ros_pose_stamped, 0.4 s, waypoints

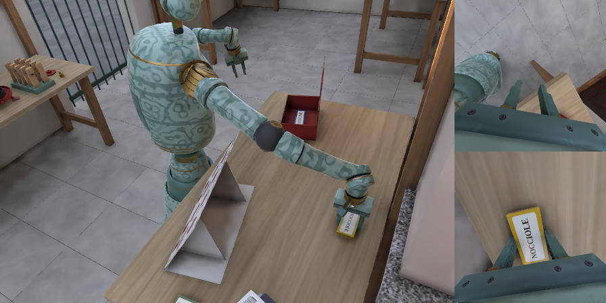R 385 -696 17, -1 0 -100, -64 77 0, 55. L 397 244 142, 17 0 -99, 97 -18 16, 34. Base. Camera -170 -1258 978, 22 74 -64, 93 -36 -10
right_pose: {position: {x: 0.3851, y: -0.6957, z: 0.0169}, orientation: {x: 0.339, y: -0.941, z: -0.001, w: 0.002}}
right_gripper: {position: 0.0552}
left_pose: {position: {x: 0.3966, y: 0.2441, z: 0.1417}, orientation: {x: 0.766, y: 0.637, z: 0.063, w: 0.055}}
left_gripper: {position: 0.0342}
base: {forward: 0.0000, left: 0.0000, turn_left: 0.000}

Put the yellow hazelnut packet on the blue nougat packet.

right_pose: {position: {x: 0.3822, y: -0.6226, z: 0.0339}, orientation: {x: 0.350, y: -0.937, z: -0.001, w: 0.003}}
right_gripper: {position: 0.0530}
base: {forward: -0.0001, left: -0.0001, turn_left: 0.000}
